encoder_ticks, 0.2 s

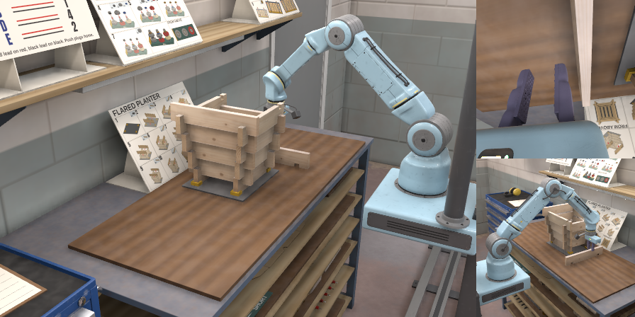R joints 5 42 -6 92 -8 54 -28, 613 -89 114, 0 0 -100, 0 100 0, 27. Torso joints 579. Base. Camera -175 1625 795, 44 -81 -39, -88 -48 0
2107,2530,1978,3095,1953,2658,1727,27,579,0,0,2048

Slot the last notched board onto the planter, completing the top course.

2107,2534,1978,3097,1956,2649,1730,27,579,0,0,2048
